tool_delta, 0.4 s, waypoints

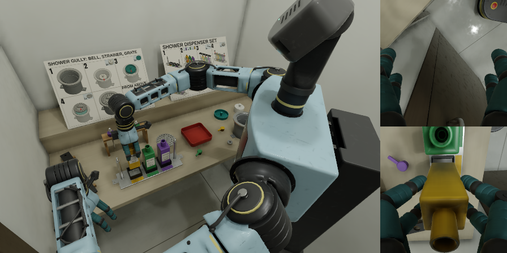R -196 629 542, 1 100 0, 46 -1 -89, 38, tips 19 -27 130, 19 27 131, -19 27 131, -19 -27 130. L -269 650 287, 0 100 0, 98 0 -20, 112, tips 19 66 131, 19 -66 131, -19 -66 131, -19 66 131. Base. Camera 778, 4 66 75, 100 -6 0

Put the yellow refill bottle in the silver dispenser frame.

R497502528500498496485t500517496i500472490m500471489r500528489 L500500500 B500500500
